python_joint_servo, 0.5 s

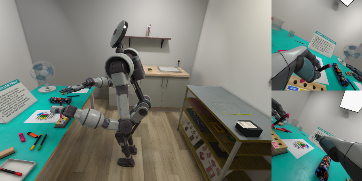R joints 48 31 -49 119 14 -48 30, 643 68 105, 34 30 -89, 72 52 46, 36, tips 74 128 92, 38 178 119, 6 189 126. L joints 9 13 33 125 65 -62 30, 553 362 156, 43 -78 -46, -88 -47 -3, 7, tips 21 -43 153, 33 -70 155, 9 -71 155. Torso joints 467. Base. Camera -258 1206 810, 15 -90 -42, -98 -19 5
right.servo_j([0.837, 0.533, -0.856, 2.081, 0.244, -0.840, 0.519])
right.gripper.move(0.036)
right.move_thumb(0.074, 0.128, 0.092)
right.move_index(0.038, 0.178, 0.119)
right.move_middle(0.006, 0.189, 0.126)
left.servo_j([0.157, 0.227, 0.569, 2.183, 1.140, -1.078, 0.522])
left.gripper.move(0.007)
left.move_thumb(0.021, -0.043, 0.153)
left.move_index(0.033, -0.070, 0.155)
left.move_middle(0.009, -0.071, 0.155)
torso.move(0.467)
base.move(0.000, 0.000, 0.000)

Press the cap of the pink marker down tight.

right.servo_j([0.836, 0.532, -0.856, 2.080, 0.244, -0.839, 0.519])
right.gripper.move(0.035)
right.move_thumb(0.073, 0.128, 0.092)
left.servo_j([0.075, 0.204, 0.375, 2.110, 1.400, -0.694, 0.465])
left.gripper.move(0.000)
left.move_thumb(0.021, -0.053, 0.151)
left.move_index(0.032, -0.065, 0.153)
left.move_middle(0.009, -0.066, 0.153)
